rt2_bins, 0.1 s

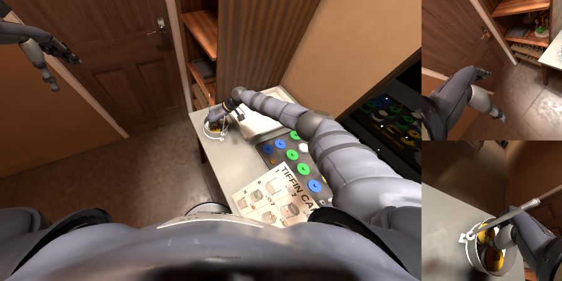R 563 -27 860, 0 1 -100, -19 98 1, 9, tips 14 30 125, 15 62 126, 7 45 63, -10 43 56, -22 41 51. L 480 401 1242, 0 0 -100, -100 0 0, 96, tips 15 12 123, 21 -106 124, 4 -106 125, -13 -107 122, -28 -104 102. Base. Camera 117 0 1484, 51 0 -86, 0 -100 0

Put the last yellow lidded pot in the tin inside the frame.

0 128 128 131 128 128 128 221 128 127 128 128 128 128 128 128 130 128 127 130 128 128 129 128 128 128 128 128 128 0 128 128 128 128 128 128 128 128 128 128 128 128 128 128 128 128 128 128
